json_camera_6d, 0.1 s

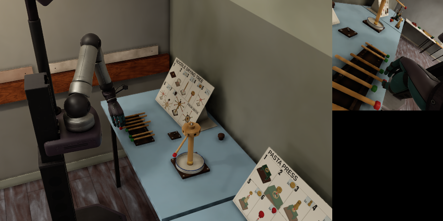R -256 73 2234, 15 83 53, 38 44 -81, 18, tips 15 30 124, 21 63 125, 4 64 125, -13 64 121, -28 66 109. Base. Camera 2115, 0 -83 -55
{"arm": {"position": [-0.256, 0.073, 2.234], "rotation": [0.911, -0.325, 0.254, 0.385, 0.445, -0.809], "gripper": 0.018, "thumb": [0.015, 0.030, 0.124], "index": [0.021, 0.063, 0.125], "middle": [0.004, 0.064, 0.125], "ring": [-0.013, 0.064, 0.121], "little": [-0.028, 0.066, 0.109]}, "base": [0.000, 0.000, 0.000]}

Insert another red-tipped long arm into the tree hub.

{"arm": {"position": [-0.255, 0.074, 2.236], "rotation": [0.911, -0.324, 0.254, 0.385, 0.449, -0.806], "gripper": 0.018, "thumb": [0.015, 0.030, 0.124], "index": [0.021, 0.064, 0.125], "middle": [0.004, 0.064, 0.125], "ring": [-0.013, 0.064, 0.121], "little": [-0.028, 0.066, 0.109]}, "base": [0.000, 0.000, 0.000]}
